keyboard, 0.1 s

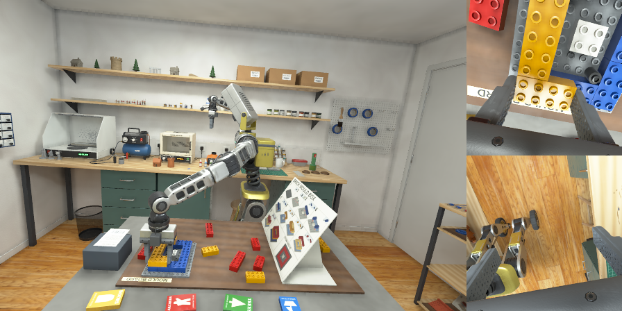R -164 96 1674, 0 100 0, -2 0 100, 110. L -223 505 656, 0 100 0, 100 0 4, 62. Base. Camera 1379, 1 18 98, 100 -7 0

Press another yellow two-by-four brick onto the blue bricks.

L> f3 x10
